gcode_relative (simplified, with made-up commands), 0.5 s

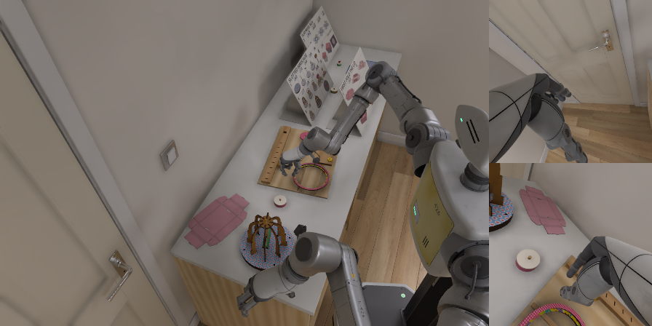R 504 -451 95, 1 1 -100, 100 -2 1, 9, tips 16 33 135, 16 69 136, 7 47 80, -11 43 71. L 569 248 415, 0 0 -100, -96 -29 0, 104, tips 9 10 133, 25 -112 135, 6 -113 135, -11 -113 131. Base. Camera 531 625 1310, 11 -68 -73, -99 -8 -7

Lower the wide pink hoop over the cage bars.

T1 G91 G1 X-23.1 Y-52.7 Z-26.9 A-0.5 B0.6 C-12.0 S9.1
